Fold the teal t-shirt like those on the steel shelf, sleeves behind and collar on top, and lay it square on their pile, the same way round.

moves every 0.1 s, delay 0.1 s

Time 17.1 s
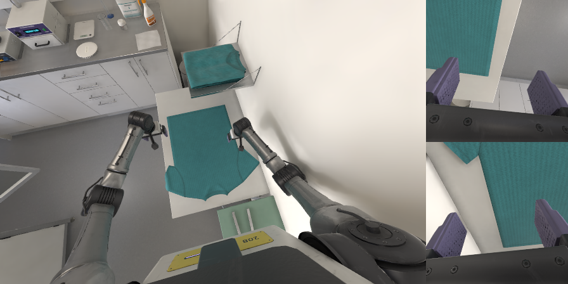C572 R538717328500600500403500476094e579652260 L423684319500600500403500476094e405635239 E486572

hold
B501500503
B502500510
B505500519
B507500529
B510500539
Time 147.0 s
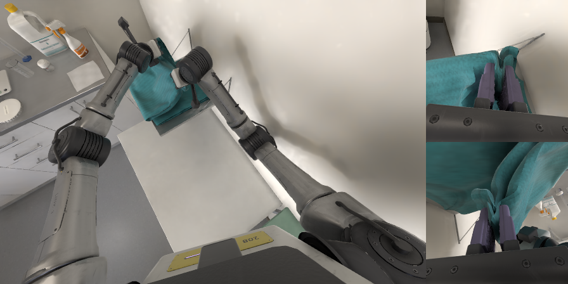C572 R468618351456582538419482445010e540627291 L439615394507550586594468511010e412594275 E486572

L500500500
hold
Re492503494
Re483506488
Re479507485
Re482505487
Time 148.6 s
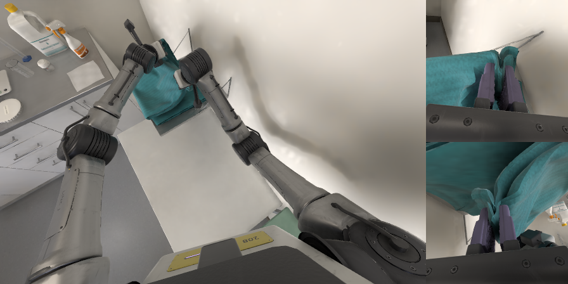C572 R472623354467586540415492448010e535628287 L443619397508549587594467510010e418595278 E486572

R514512509501504490500 L514509509
R515512509501504490500 L514509509
R514511509501503490500 L513509509501501500500
R514510509501502491500 L513508509
R513510508501502491500 L512508508
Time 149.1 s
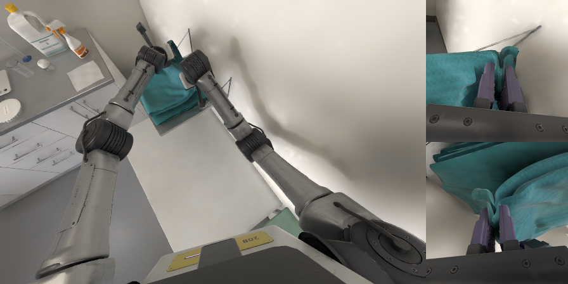C572 R480629359485589543412508453010e538627289 L450624402510548587594466509010e429594282 E486572

R512509506501502492500 L512506507500501499500
R510507505501501493500 L510505505
R508505504501501495500 L507503504
R505503502501501497500 L504501502501500500500
hold
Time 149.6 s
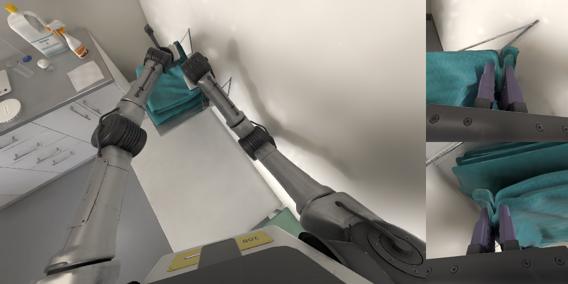C572 R485633362496589544412518455010e540627291 L455626404511548587593465508010e438593284 E486572

L499501500
hold
hold
hold
hold
R496497498500498502500 L497498498500500501500
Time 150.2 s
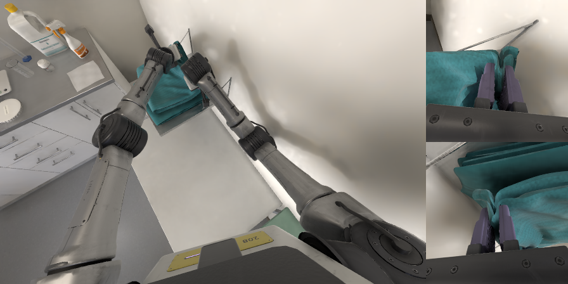C572 R485633361496589545412518456010e540627291 L455627404510548587593465508010e438593284 E486572

R492494495499497504500 L493497495500499501500
R489493493498497506500 L490496493499499501500
R489493491498497506500 L490496492499499501500
R489491491499497507500 L489494491499498501500
R487490490499497508500 L487494490499497501500
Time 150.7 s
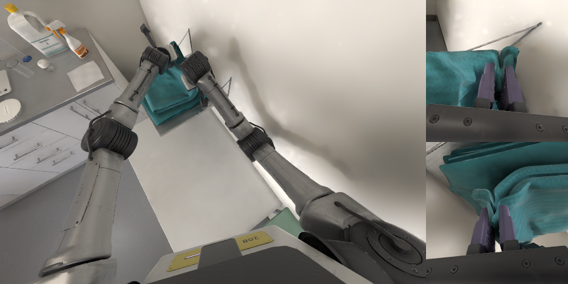C572 R479629358484589542414508450010e538628289 L450624400507550587594467511010e428595281 E486572

R485489489498496508500 L486493490498497502500
R485488488498496508500 L485492489498498502500
R485486488499496509500 L485489489498498502500
R483485487498496509500 L484489488498497501500
R483484486498495509500 L484487487498497501500
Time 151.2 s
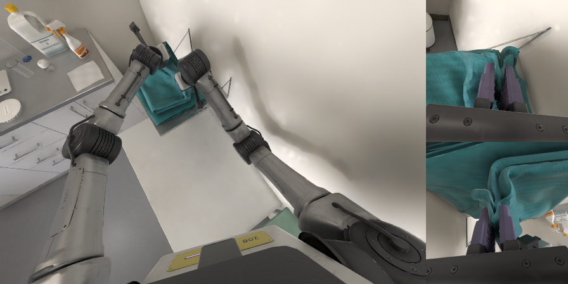C572 R471622351468587537417493444010e534628287 L442619394501553585594471517010e416595277 E486572

R483483486499494509500 L482486486498497502500
R483482485499493509500 L482484486498497502500
R482481485498492508500e495496501 L482483486498497501500
R482480485498491508500e499494506 L483482486498498501500
R482479485498491508500e503492509 L483481486497498502500
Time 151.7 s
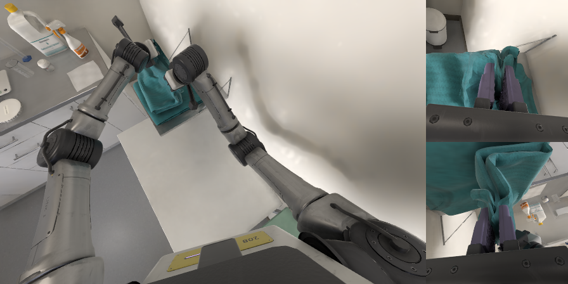C572 R462612343450582529428479434010e530627286 L433611386495556583594474523010e405592272 E486572

R482479484498491508500e502491509 L483481486497497502500
R482479485499491507500e497491506 L482480487498497502500
R483479486499491506500e496490506 L482480487498497502500
R483479486499492505500e498488509 L482480487497497501500
R484479487499493505500e500486511 L483479488497497501500
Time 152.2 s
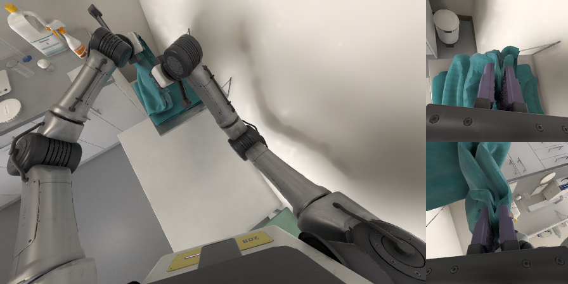C572 R452601335437576519442470425009e530621291 L424600378489560580593478529010e396587268 E486572

R484480487498494504495e500486511 L483480488498497502500
R485481487499494504500e495487507 L484481488498497502500
R485482488499494503500e491489504 L485482489498497502500
R486482489499495503500e493487505 L486482490498497502500
R487482490499495503500e498486508 L487483491498497501500
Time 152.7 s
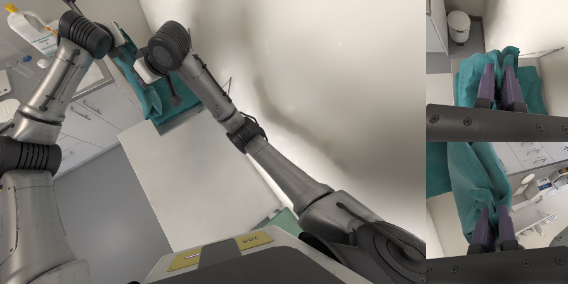C572 R444591329431572510451465420009e527614295 L415590372483562576592482535010e390581265 E486572

R488484491499495503500e497487506 L488484492499497501500
R489486491499496502500e494490503 L488487492499498502500
R490486491500497501500e496488505 L489487492499498502500
R491487493500497501500e501486508 L491488494499498501500
R493489495e500489506 L493489495499498501500
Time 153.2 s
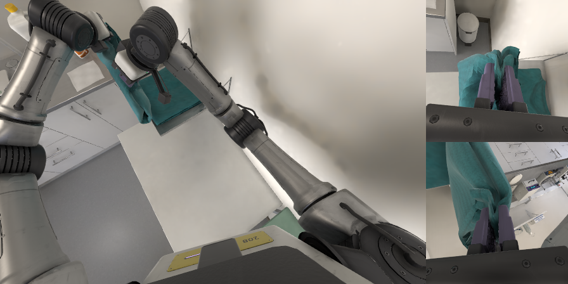C572 R438583324429570505458463417009e526607298 L409583367479564574591484539010e387577262 E486572

R494492495500498501500 L494491496
R496495496 L496495497
hold
hold
hold
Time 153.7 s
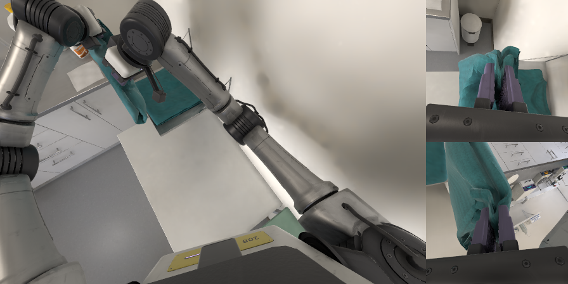C572 R436581323428570504459463417009e525605299 L408580366478564574591485540010e386576261 E486572

hold
hold
L500500501
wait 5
R500499500e495502496
Re487507489
Re482510484
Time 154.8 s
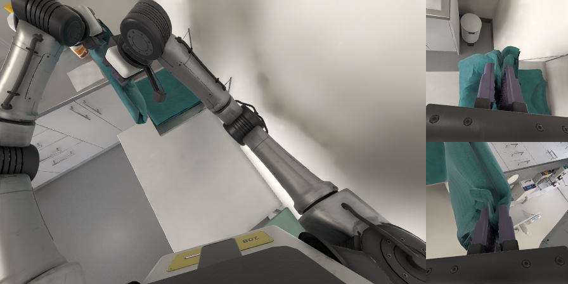C572 R437581323428570504459463417009e522606296 L408580366478564574591485540010e386576261 E486572

Re482508485
hold
hold
hold
hold
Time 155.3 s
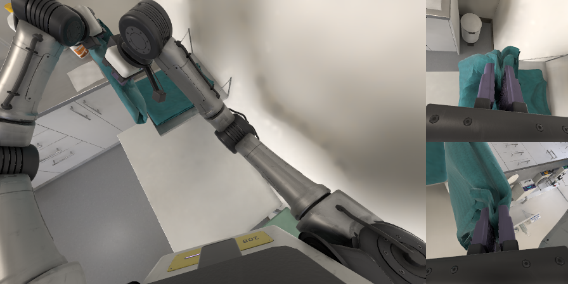C572 R436581323428570504459463417009e518608293 L408580366478564574591485540010e386576262 E486572

hold
L500500501
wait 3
R502503500499500501500 L501503499499499500500
R505506499499502501500e508506501 L502507497
R506509498500503500500e515507505 L505511497499499500500
R506511497501503500500e518507507 L506513497499499500500
R507514498500504500500e519508506 L507515498
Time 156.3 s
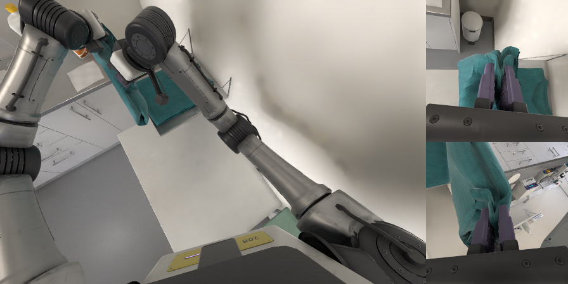C572 R438584322428570506456462418009e523611294 L409583365477565572590486541010e386578261 E486572

R509514499500505500500e516510502 L508516499499500500500
R510515502500507499500e512511499 L509516503
R510515505501508499500 L510515506
R512513508501509499500 L512514509
R515513511501510498500 L514514511500499500500
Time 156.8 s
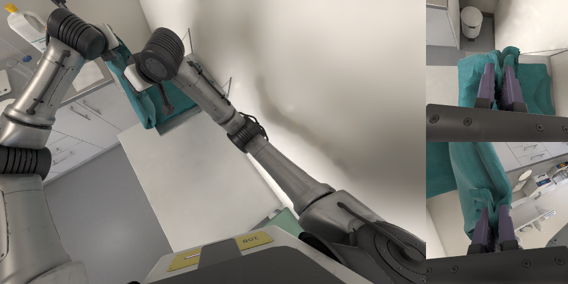C572 R443592323431570516446464424009e530617294 L414592367478566572590486541010e389582263 E486572

R518512513501510497500 L517513513
R518513515501511497500 L518513514499500500500
R518513515501512497500 L517513515
R516512513501511497500 L516513514
R515512513501511497500 L515513513
